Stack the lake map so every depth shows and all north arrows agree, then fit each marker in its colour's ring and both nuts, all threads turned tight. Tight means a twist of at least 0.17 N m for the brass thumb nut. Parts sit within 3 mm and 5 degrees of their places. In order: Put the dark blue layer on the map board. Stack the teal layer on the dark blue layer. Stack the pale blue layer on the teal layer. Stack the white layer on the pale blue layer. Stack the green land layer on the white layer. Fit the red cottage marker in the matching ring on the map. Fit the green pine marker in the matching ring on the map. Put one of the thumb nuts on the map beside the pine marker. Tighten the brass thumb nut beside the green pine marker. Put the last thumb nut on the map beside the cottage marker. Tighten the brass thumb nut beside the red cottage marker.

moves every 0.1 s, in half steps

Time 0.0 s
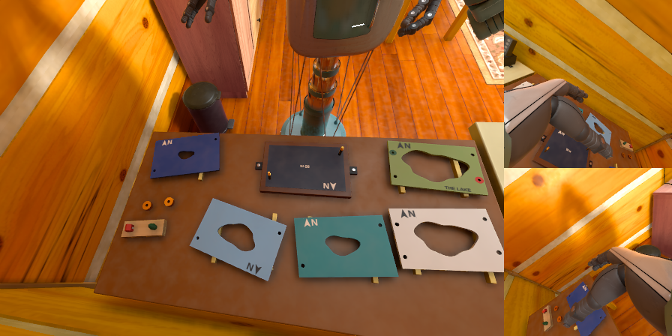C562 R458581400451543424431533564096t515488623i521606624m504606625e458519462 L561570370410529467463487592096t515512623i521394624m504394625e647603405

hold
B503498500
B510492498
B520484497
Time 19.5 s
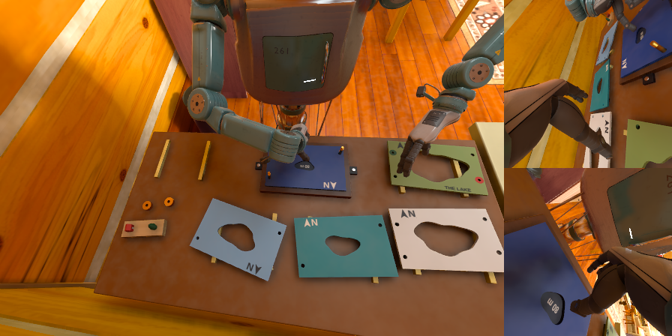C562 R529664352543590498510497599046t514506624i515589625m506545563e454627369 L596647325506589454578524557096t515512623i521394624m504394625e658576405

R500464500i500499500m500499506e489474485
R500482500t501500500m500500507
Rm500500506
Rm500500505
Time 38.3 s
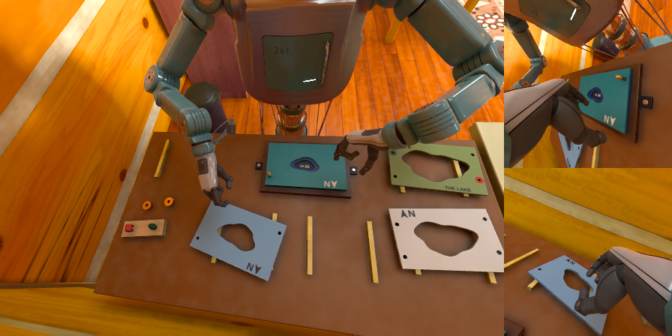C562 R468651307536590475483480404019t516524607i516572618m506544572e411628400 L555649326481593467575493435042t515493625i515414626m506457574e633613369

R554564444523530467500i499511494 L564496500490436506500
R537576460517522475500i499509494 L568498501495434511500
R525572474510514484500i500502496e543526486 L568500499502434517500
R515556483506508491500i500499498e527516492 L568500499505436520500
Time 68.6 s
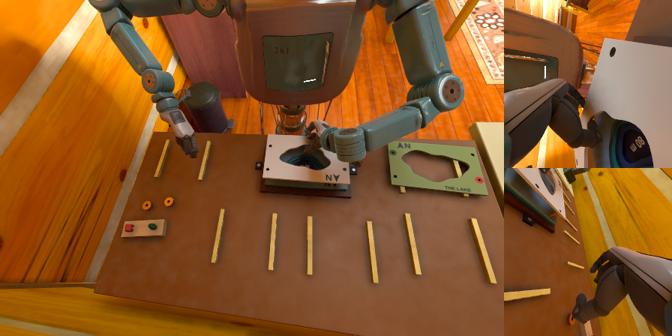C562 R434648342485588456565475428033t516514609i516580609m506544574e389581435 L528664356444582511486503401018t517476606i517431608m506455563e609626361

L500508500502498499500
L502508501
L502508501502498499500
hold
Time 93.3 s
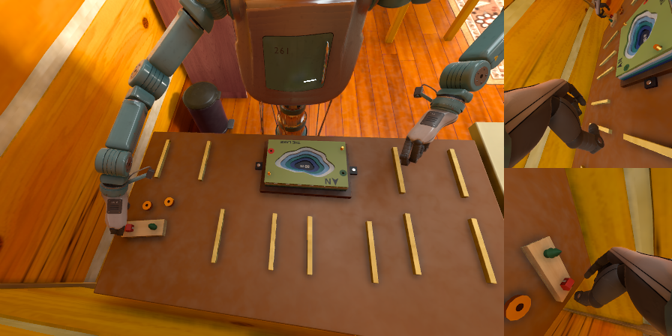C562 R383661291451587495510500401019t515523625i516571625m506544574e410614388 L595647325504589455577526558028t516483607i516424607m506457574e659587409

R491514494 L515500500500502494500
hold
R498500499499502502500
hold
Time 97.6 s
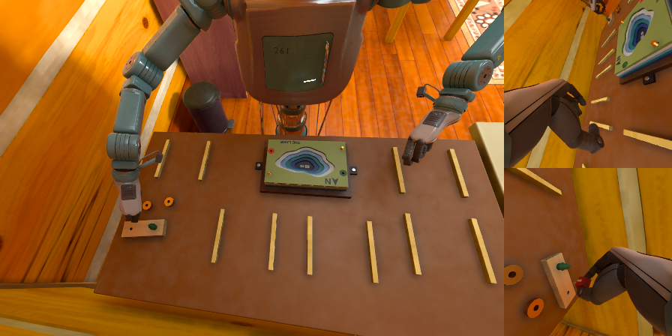C562 R397655298452587486528500404007t515532624i515563625m507545563e403613399 L597647325506589455578524557028t516483607i516424607m506457574e659586410

R584486549501470498500
R584490549501470498500
R585492547501472498500
R587496547501472498500
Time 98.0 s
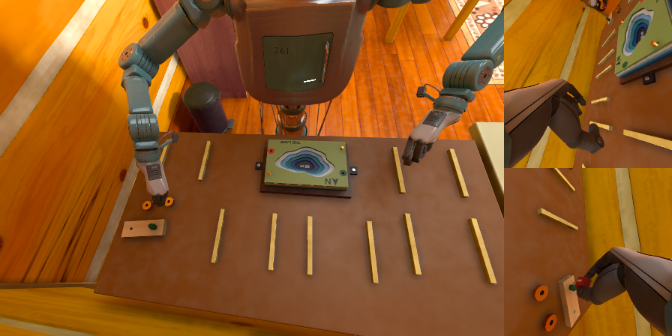C562 R413653307455587477545500411007t515532624i515563625m507545563e398612407 L597647325506589455578524557028t516483607i516424607m506457574e659586410

R584496549502470499500
R584498549502470499500
R585498547501470498500
R585500547501470498500
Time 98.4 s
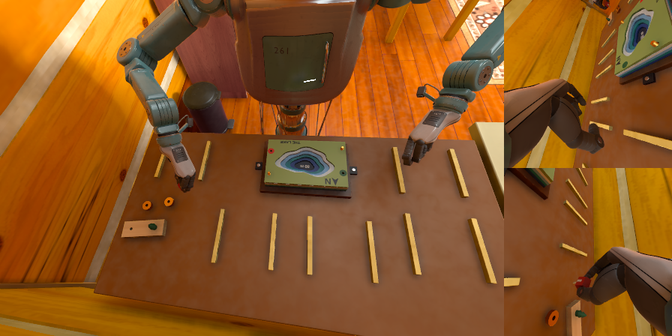C562 R434652318463587468565500424007t515532624i515563625m507545563e397611411 L597647325506589455578524557028t516483607i516424607m506457574e659586410

R585498547500470500500
R584500549500470500500
R584502549501472498500e502504499
R583504546501472498500e504506493
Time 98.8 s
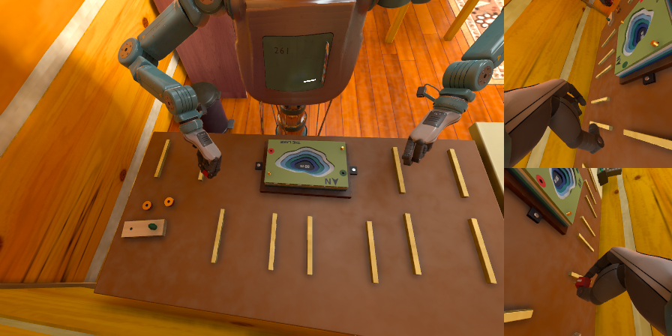C562 R450652327470587461579500438007t515532624i515563625m507545563e397612412 L597647325506589455578524557028t516483607i516424607m506457574e659586410

R583504546501470498500
R585504547501470498500
R585504547500470500500
R583506546500470500500
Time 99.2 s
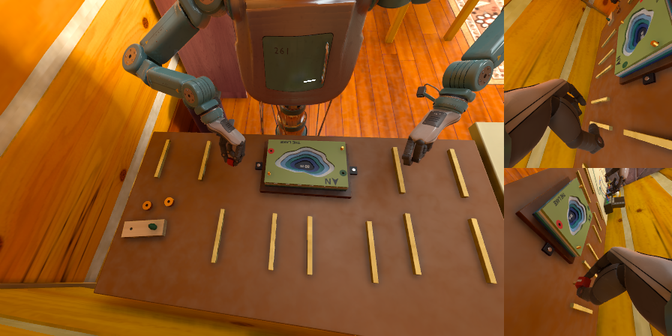C562 R471653337480587455591499459007t515532624i515563625m507545563e399616409 L597647325506589454578524557028t516483607i516424607m506457574e659587410

R583506546500472500500
R583512546502472499500
R581518546502472499500
R572522539500474500500
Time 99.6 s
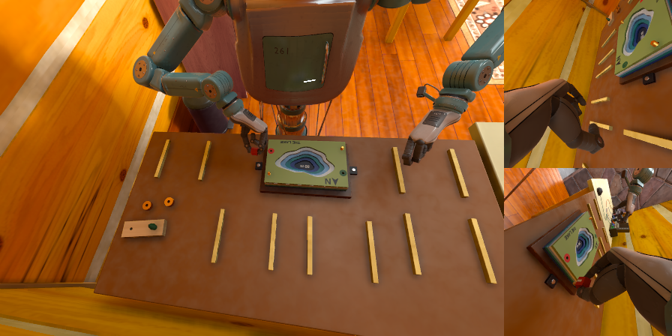C562 R489655347490587452598499478007t515532624i515563625m507545563e406623404 L597647325506589455578524558028t516483607i516424607m506457574e659587410

R559522534500478500500
R542518523500486500500
R525512515501492498500
R511506507
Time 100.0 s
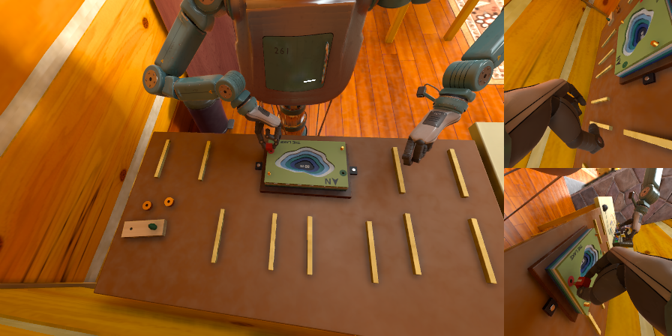C562 R498659352496587451599499490007t515532624i515563625m507545563e411628402 L597647325506589455578524558028t516483607i516424607m506457574e659587410

R504502501500498500500
hold
R500500500
hold
R499502502
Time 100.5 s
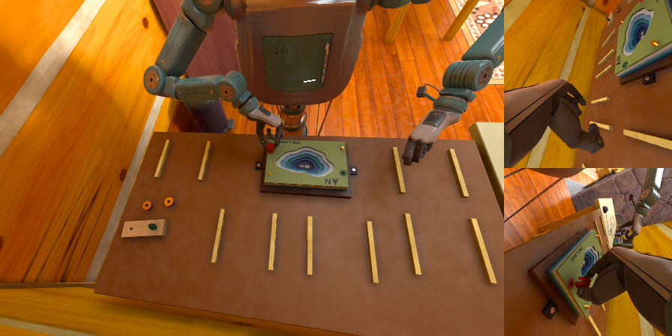C562 R499660353496587451600499491007t515532624i515563625m507545563e411628402 L597647325506589455578524557028t516483607i516424607m506457574e659587410

R499504502501502498500
R499504502499504498500
R499504502
R500504500
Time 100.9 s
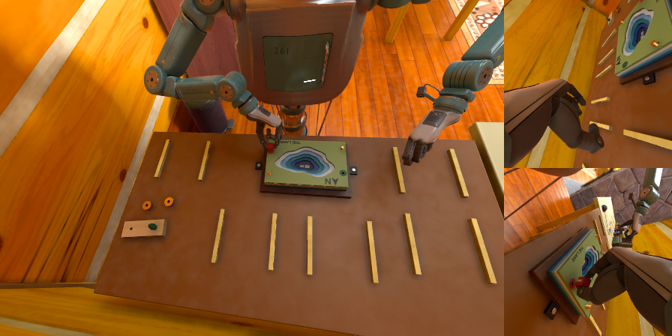C562 R499660353496587450599498489007t515532624i515563625m507545563e411629403 L597647325506589455578524557028t516483607i516424607m506457574e659587410

R500506500
R500506500
R500504500
hold
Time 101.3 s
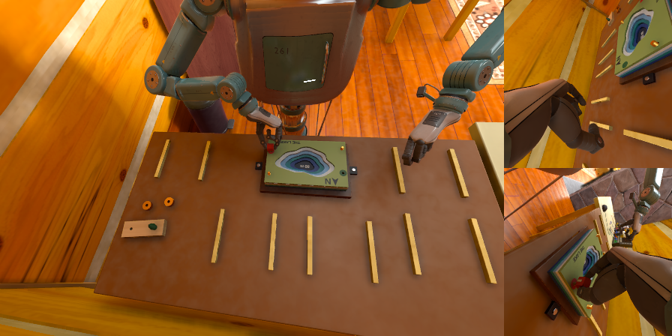C562 R499661353497587450599498489007t514532624i515563625m507545563e411629404 L597647325506589454578524557028t516483607i516424607m506457574e659587410

hold
R500498500t502510498
R500492500
hold
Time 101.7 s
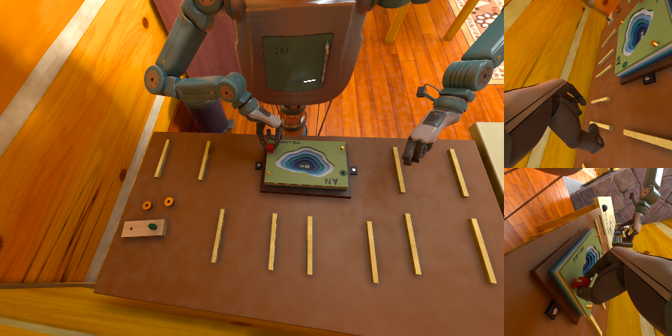C562 R499661353496587450599498489007t515532624i515563625m507545563e411629403 L597647325506589455578524557028t516483607i516424607m506457574e659587410

hold
R500498500
hold
hold
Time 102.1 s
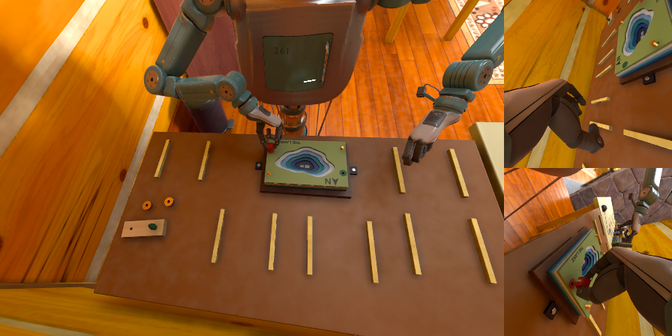C562 R499660353496587450599498489007t515532624i515563625m507545563e411629403 L597647325506589454578524557028t516483607i516424607m506457574e659587410

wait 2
R500502500499500502500
R502502499499502504500
R502502499
R502502501501500502500
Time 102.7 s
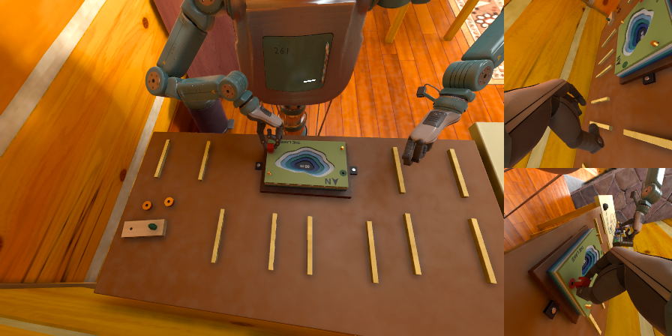C562 R499660353494587450599500488007t515532624i515563625m507545563e412630402 L597647325506589455578524558028t516483607i516424607m506457574e659587410

R499504502
R500506500
R500506500
hold
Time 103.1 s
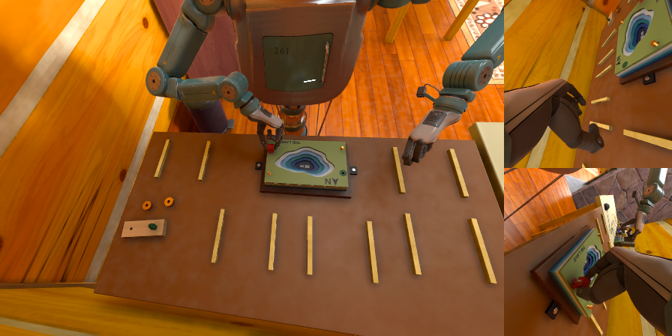C562 R499661353494587451599500489007t515532624i515563625m507545563e412630402 L597647325506589455578524557028t516483607i516424607m506457574e659587410

hold
R500506500
R498512499
R498514499502500499500
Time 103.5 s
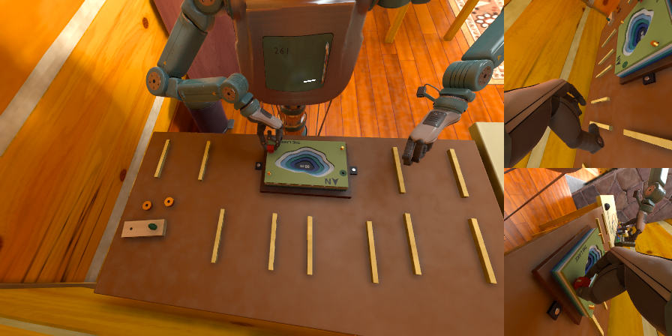C562 R499663353494587451599500489007t515532624i515563625m507545563e412630403 L597647325506589455578524557028t516483607i516424607m506457574e659587410

R500512500
R500508500
hold
hold
hold
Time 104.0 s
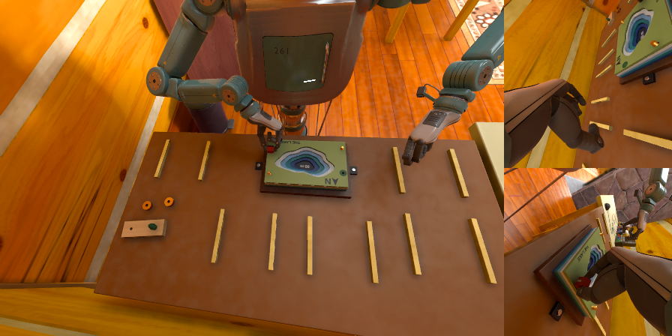C562 R499664353495587452599500489007t515532624i515563625m507545563e412631403 L597647325506589455578524557028t516483607i516424607m506457574e659587410

hold
Rt501505499i501494499
Rt501500500i500499500
Rt500499500i500501500
Rt500498500i500501500
Rt500498500i500502500
Rt500497500i500503500
Rt500495500i500505500m500498503
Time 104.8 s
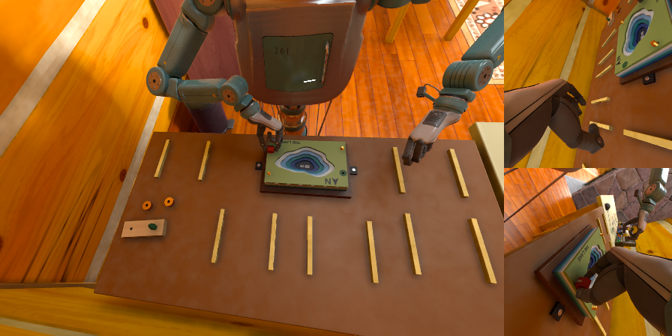C562 R499664353495587452599500489013t515528625i515567626m507545563e412631403 L597647325506589455578524557028t516483607i516424607m506457574e659587410

Ri500503500m500498507
Rm500498507
Rm500500506
Rm500500502
